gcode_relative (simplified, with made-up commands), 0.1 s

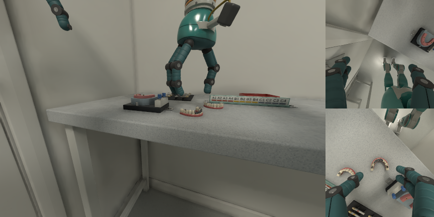R 440 -110 63, 1 1 -100, -33 95 0, 73, tips 0 -46 145, 12 45 147, -12 44 147. L 451 231 192, 0 0 -100, 0 -100 0, 126, tips 0 75 145, 12 -74 147, -12 -74 147. Base. Camera 186 -10 79, 96 -10 -24, -11 -99 0

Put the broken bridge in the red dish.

T1 G91 G1 X0.0 Y-0.4 Z-0.4 A0.0 B0.0 C0.0 S74.0
